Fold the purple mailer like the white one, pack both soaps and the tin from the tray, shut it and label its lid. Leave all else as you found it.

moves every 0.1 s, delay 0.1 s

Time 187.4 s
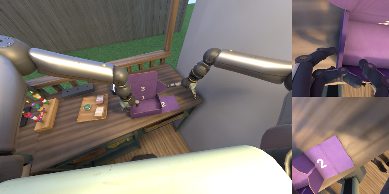C553 R561640369485598513595518473126t500398625i523602628m500600630r477602628e619553306 L470643339501599515597495525008t500547644i523483646m500522599r477485646e408539313 E493553

L499487499501501496500m500500499
hold
hold
Lt500501501
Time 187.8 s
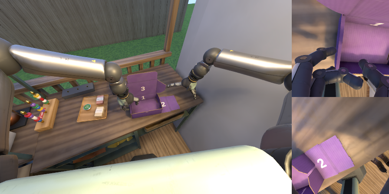C553 R561640369484598513595518473126t500398625i523602628m500600630r477602628e619553306 L471638339506598516597490524008t500547644i523483646m500522598r477484646e402536310 E493553

Li500508500m500498507r500510499
Li500516493m500494511r500516493
Li500516493m500494512r500516493
Li500515493m500495510r500513493
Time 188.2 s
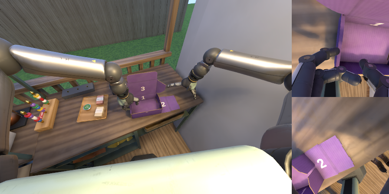C553 R561640369485598513595518473126t500398625i523602628m500600630r477602628e619553306 L471639339506598516597490524012t500548645i523493643m500519605r477495643e402536310 E493553

Li500511493m500497508r500510493
Lm500498507
Lm500498506
Lm500498506
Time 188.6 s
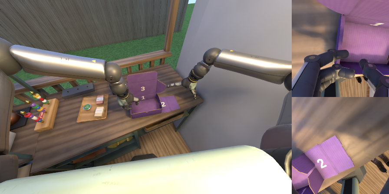C553 R561640369484598513595518473126t500398625i523602628m500600630r477602628e619553306 L470639339506598516597490524016t500548645i523506635m500515615r477506635e402536310 E493553

Lm500498506
Lm500498506
Lm500498505
Lm500498505
Lm500498505
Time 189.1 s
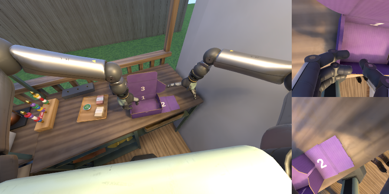C553 R561640369484598513595518473126t500398625i523602628m500600630r477602628e619553306 L471639339506598516597490524019t500548645i523507635m500512624r477507635e402536310 E493553

Rt500508508i500495505m500494506r500495505 Lm500498505
Ri500488510m500489509r500488510 Lm500498505
Ri500484511m500484511r500484511 Lm500498505
Ri500484510m500484510r500484510 Lm500497505
Ri500483509m500483509r500483509
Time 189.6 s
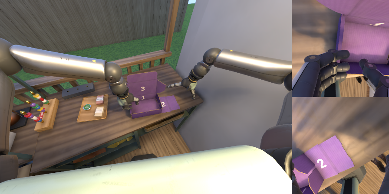C553 R561640369484598513595518473126t500404632i523593636m500591638r477593636e619553306 L471639339506598516597490524022t500548645i523507635m500509631r477507635e402536310 E493553

Ri500483508m500482508r500483508
Ri500482507m500482507r500482507
Ri500482506m500482506r500482506
Ri500482505m500482505r500482505
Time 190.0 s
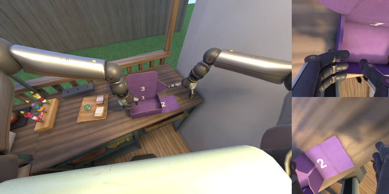C553 R561640369484598513595518473126t500406633i523573646m500571648r477573647e619553306 L471639339506598516597490524024t500548645i523507635m500507634r477507635e402536310 E493553

Ri500481504m500481504r500481504
Ri500481503m500481503r500481503
Ri500481502m500481502r500481502
Ri500481500m500481500r500481500
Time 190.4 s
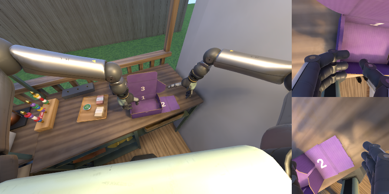C553 R561640369484598513595518473125t500406633i523551652m500549653r477551652e619553306 L471639339506598516597490524024t500548645i523507635m500507634r477507635e402536310 E493553

R499499497500499499500i500481499m500481499r500481499 L502502500500500499500
R498491487499496494500i500482498m500481498r500482498 L518505504498502496500
R496483476498492489500t500499499i500482497m500482497r500482497e492479507 L533510509496504493500
R494479472498491487500t500498499i500482496m500482496r500482496e487470510 L533521509496504494500
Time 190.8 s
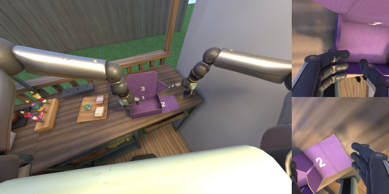C553 R561639367488599511596515476103t500405633i523529652m500527653r477529652e619552306 L474639340509598515597488523024t500548645i523507635m500507634r477507635e403538311 E493553

R491480475498492488500t500497498i500483495m500482495r500483495e483467512 L523531506498503496500
R480485486498494491500i500483494m500483494r500483494e474468518 L513536503499501498500
R472492497498496495500i500486494m500483493r500487494e468472521 L506536501
R479497501499498497500t500499499i500490494m500484492r500490494e478482514 L501532500
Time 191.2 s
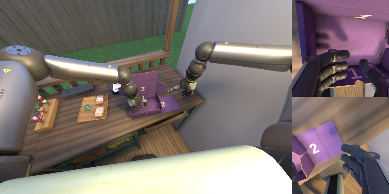C553 R557631357503600509599498487085t500403631i523508646m500506648r477508647e612539311 L485651343515598510597483519024t500548645i523507635m500507634r477507634e411547316 E493553

Rt500499499i500493495m500487492r500493495e491492505 L499526499
Ri500495495m500491493r500495495 L500520498
Ri500496495m500494494r500496495 L501515498
Ri500496496m500496495r500496496 L500513499
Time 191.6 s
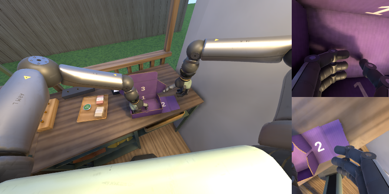C553 R552630357506600508599495489069t500402631i523497640m500489639r477497640e607535315 L486663343516598510597483520024t500548645i523507635m500507634r477507634e414555316 E493553

Ri500497497m500496495r500497497 L498512499t500499500
Ri500498498m500496495r500498498 L498513499
Rm500497495 Lt500498500
Rm500497495 Lt500496501
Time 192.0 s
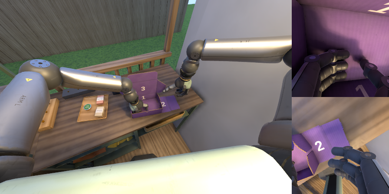C553 R553629358506600508599495489064t500402630i523493635m500484632r477493635e607535316 L487665344519598511596480519025t500549644i523507635m500507634r477507634e413557317 E493553

Rm500498495 Lt500494501r500498501
Rm500498495 L499510499t500493502r500498502
Rm500498495 Lt500492502r500497503
R500500501m500498495 Lt500491503
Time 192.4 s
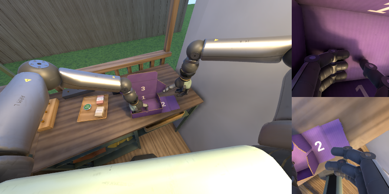C553 R552630358505600508599495489061t500401630i523493635m500480625r477493635e606535316 L487665344520597511596478519024t500548645i523507635m500507634r477507634e412557317 E493553

R501500501m500499495 Lr500497504
Rm500499495
Rm500499495
Rm500499495
Rm500499495
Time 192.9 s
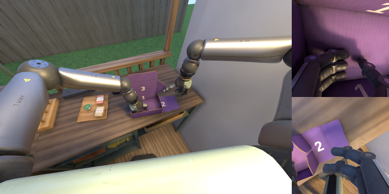C553 R553629359505600508599495489059t500401630i523493635m500478617r477493635e607535316 L487664344520597511596478519022t500547646i523507635m500507634r477506636e412557317 E493553

R498501506m500499495
R496501516m500499495e488490506
R497501523m500500495e484486507
R501500526m500500495e487490506
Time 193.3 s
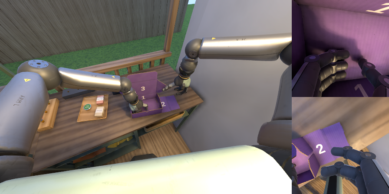C553 R552630363505600508599495489058t500401630i523493635m500477611r477493635e604534317 L487664344520597511596478519022t500546646i523507635m500507634r477506636e412557317 E493553

R503501526t500502502m500500495
R502501527t500505505m500500495
R498502526t500508507m500500495
R494502526t500509507m500500494
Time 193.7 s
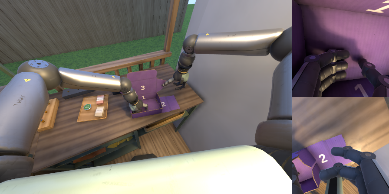C553 R552630375505600507599495489056t500403632i523493635m500477605r477493635e598533321 L487664344520597511596478519022t500547646i523507635m500507634r477507636e412557317 E493553

R494502520t500505504m500501495
R497502509t500498498m500501495
Rt500489491
R500501500t500485487
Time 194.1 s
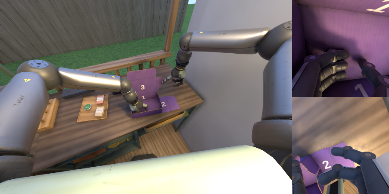C553 R551630381505600507599495489051t500409636i523493635m500478599r477493635e593534324 L487664344520597511596478519022t500547646i523507635m500507634r477507636e412557317 E493553

Rt500485486
Rt500490490
R499501500
Rt500496496
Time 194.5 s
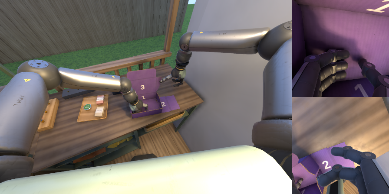C553 R551630381505600508599495489065t500395625i523493635m500478598r477493635e593534324 L487664344520597511596478519022t500547646i523507635m500507634r477507636e412557317 E493553

Rt500502503
R501501497t500511510
R505500488t500518515
R511501481500500500500t500521516
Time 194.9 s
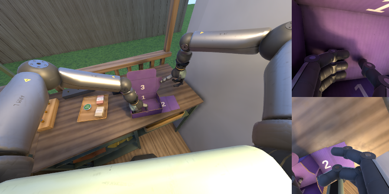C553 R551630380505600508599496489061t500399628i523493635m500478598r477493635e593534324 L487664344520597511596478519022t500547646i523507635m500507634r477507636e412557317 E493553

R515502479t500516512
R518504480t500499500
R520506482t500491494
R518506485t500489492
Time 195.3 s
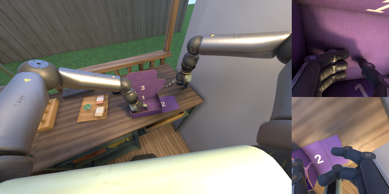C553 R558630371505600508599496489047t500413639i523493635m500478598r477493635e602534318 L487664344520597511596478519022t500547647i523507635m500507634r477507636e412557317 E493553

R510504492
Rt500496497
Rt500496497
hold
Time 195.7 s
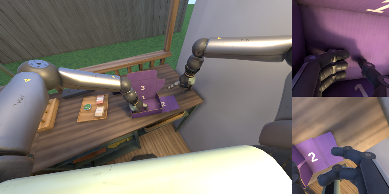C553 R562631368505600508599496489056t500404633i523493635m500478598r477493635e607535315 L487664344520597511596478519022t500547647i523507635m500507634r477506636e412557317 E493553

Rt500499499
R500503499
R496518497498498495500e484498511
R492536494495495488500t500499500
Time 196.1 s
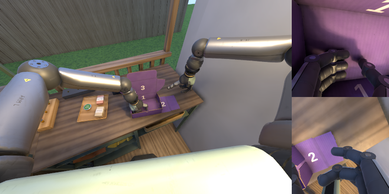C553 R562632368506600508599495489058t500403631i523493635m500478598r477493635e607535315 L487664344520597511596478519022t500546647i523507635m500507634r477506636e412557317 E493553

R487545494494494485500
R485545494495495486500
R482535494496498491500
R478523495498501496500
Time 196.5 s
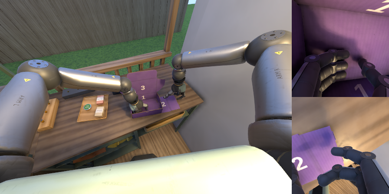C553 R557651364526597500597474498058t500402631i523493635m500478598r477493635e590541327 L487664344520597511596478519022t500546647i523507635m500507634r477507636e412557317 E493553

R478513490500508499500
R479506483500514500500
R479502480500516500500
R479501481500517500500e488496503
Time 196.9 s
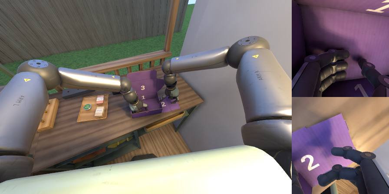C553 R547655359527596496595472484058t500402631i523493635m500478598r477493635e580546331 L487664344520597511596478519022t500546647i523507635m500507634r477507636e412557317 E493553

R478501486500517500500t500499499e482493504
R476501492500515501500t500498499e483494503
R474502501500510501500t500497498
R474501510t500497497
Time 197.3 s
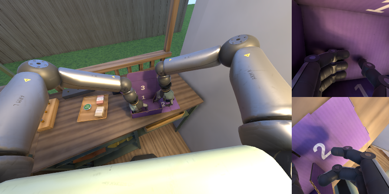C553 R537654354525596490589473462058t500402631i523493635m500478598r477493635e573545333 L487664344520597511596478519022t500546647i523507635m500507634r477507636e412556317 E493553

R482500510499501500500t500497497
Rt500495496
R500501501
Rt500499499
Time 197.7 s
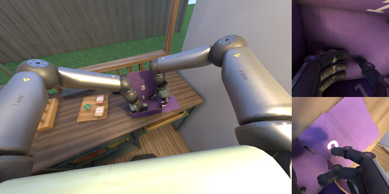C553 R531654357525596488588472461061t500399628i523493635m500478598r477493635e566546334 L487664344520597511596478519022t500547647i523507635m500507634r477507636e412557317 E493553

Rt500502502
R501502500t500504504
R513502495501498500500t500506505
R528502489500496500500t500507506
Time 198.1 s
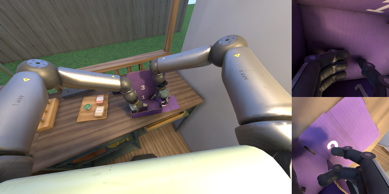C553 R532654356525596489588472461060t500401630i523493635m500478598r477493635e566546334 L487664344520597511596478519022t500547647i523507635m500507634r477507636e412557317 E493553

R533501495500491500500
R529501505500486500500t500501501
R526501511500483500500t500498499
R528501513500482500500
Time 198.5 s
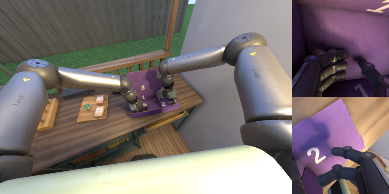C553 R545654356527596493593473476055t500406634i523493635m500478598r477493635e576544332 L487664344520597511596478519022t500546647i523507635m500507634r477507636e411557317 E493553

R525501509500482500500t500498498
R521501504500482499500
R512501497500484499500t500498499
R502501491500486500500t500498499
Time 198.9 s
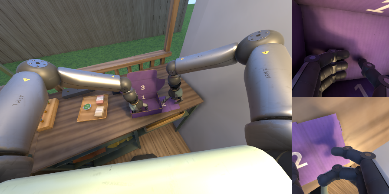C553 R555654359528596501596472502057t500403632i523493635m500478598r477493635e583542329 L487664344520597511596478519022t500546647i523507635m500507634r477507636e412557317 E493553

R489501490500491500500
R477501493500496500500
R471501492
R471501488t500498499
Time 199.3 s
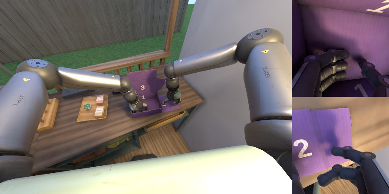C553 R549654356527596504595473513058t500402631i523493635m500478598r477493635e582541330 L487664344520597511596478519022t500546647i523507635m500507634r477507636e412557317 E493553

R474502481t500496497
R479502477t500495496
R488502483t500495495
R496502493
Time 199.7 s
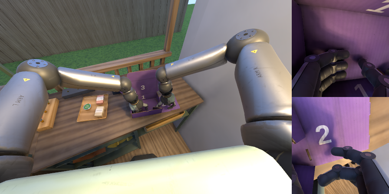C553 R539654347527596504595472513060t500400629i523493635m500478598r477493635e575542332 L487664344520597511596478519022t500546647i523507635m500507634r477507636e412557317 E493553

Rt500496496
R500501500t500498499
Rt500503503
R501501501t500510509
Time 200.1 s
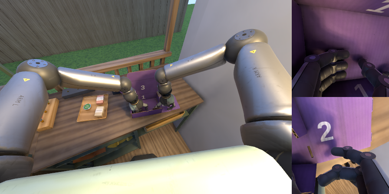C553 R538654346527596504595472513064t500397626i523493635m500478598r477493635e575542332 L487664344520597511596478519022t500546647i523507635m500507634r477507636e412557317 E493553

R508501510t500513511
R517501521t500512510
R525500524t500507505
R529498521t500498499
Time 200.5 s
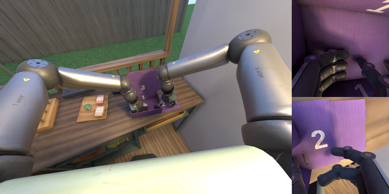C553 R543654352527596503595472513051t500409637i523493635m500478598r477493635e577542331 L487664344520597511596478519022t500547647i523507635m500507634r477507636e412557317 E493553

R531495517t500494495
R531493514t500492494
R521495509
R508499503
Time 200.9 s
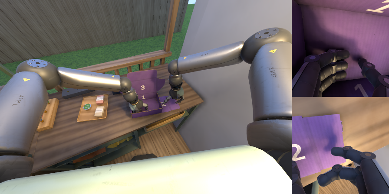C553 R556651359527596503595473513056t500405633i523493635m500478598r477493635e586540328 L487664344520597511596478519022t500546647i523507635m500507634r477507636e412557317 E493553

Rt500499499
hold
hold
Rt500499499
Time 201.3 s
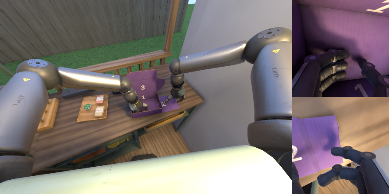C553 R557651360527596504595473513058t500403631i523493635m500478598r477493635e587539328 L487664344520597511596478519022t500546647i523507635m500507634r477507636e412557317 E493553

hold
R499502500
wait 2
R517501503499499507500
R532502505498499514500e556506473
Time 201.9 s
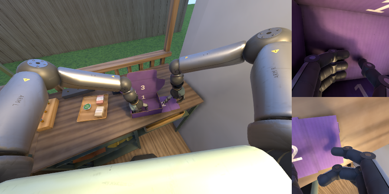C553 R556651360527596504595473513059t500402631i523493635m500478598r477493635e587540328 L487664344520597511596478519022t500546647i523507635m500507634r477507636e412557317 E493553

R528505503498498516500e554511471
R514508501498497515500e537512477
R503510502498498514500e525515483
R500513503498500512500e518514487
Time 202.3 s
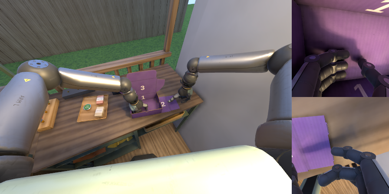C553 R565653361506600501598494517059t500402630i523493635m500478598r477493635e606545317 L486664344520597511596478519021t500546647i523507635m500507634r477506636e411557317 E493553

R506519504499506507500
R512522505499510503500
R508514504499508501500
R502506501
